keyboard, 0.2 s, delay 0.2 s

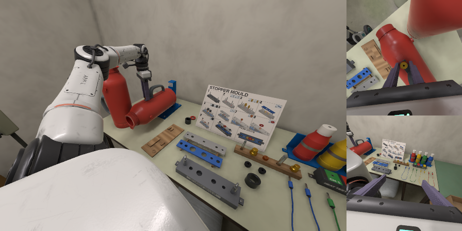R 271 88 -301, 31 53 79, 92 4 -38, 128. L -171 327 671, 0 100 0, -50 0 87, 35. Base. Head 54 35. Camera 546, 0 57 82, 100 0 0

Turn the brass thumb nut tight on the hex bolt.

L> q5 x14
